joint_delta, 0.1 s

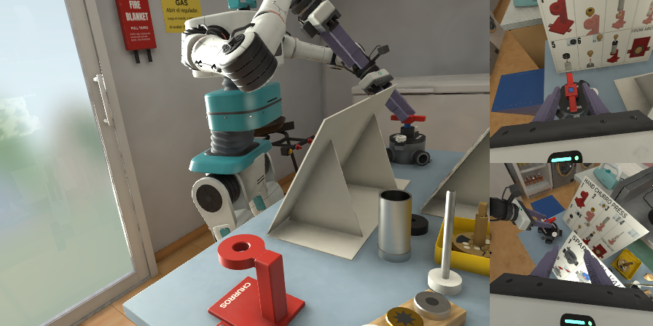R joints 77 43 -44 136 -104 100 51, 416 -106 333, 54 33 -78, 53 -85 0, 64. L joints 66 48 -77 123 -142 73 62, 526 132 147, 64 -18 -75, -27 -96 0, 56. Torso joints 385. Base. Camera 564 -1017 386, -46 84 -31, 89 44 -12

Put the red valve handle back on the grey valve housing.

R499501500501499499500500 L535518505539538527509534 B500500500
